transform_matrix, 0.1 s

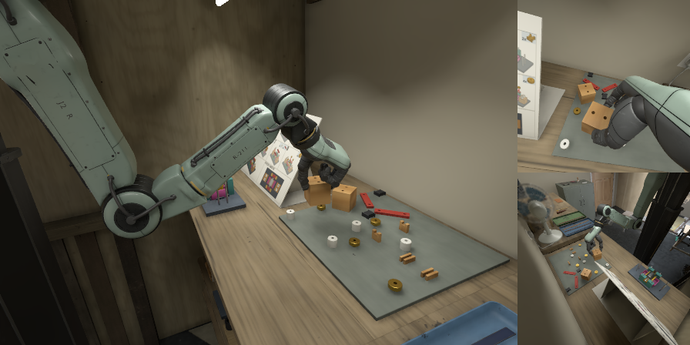R 576 169 967, -11 33 -94, 99 7 -9, 30, tips 19 23 148, 20 90 150, 8 54 76, -13 52 67. Base. Camera 383 -501 1277, 6 93 -37, 99 -9 -7
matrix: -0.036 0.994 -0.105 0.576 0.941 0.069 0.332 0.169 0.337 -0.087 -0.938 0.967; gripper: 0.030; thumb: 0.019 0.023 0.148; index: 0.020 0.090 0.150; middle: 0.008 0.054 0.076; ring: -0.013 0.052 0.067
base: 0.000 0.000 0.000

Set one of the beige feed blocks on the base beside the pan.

matrix: -0.251 0.949 -0.190 0.531 0.905 0.300 0.303 0.205 0.344 -0.096 -0.934 0.973; gripper: 0.015; thumb: 0.021 0.045 0.143; index: 0.023 0.066 0.145; middle: 0.008 0.053 0.077
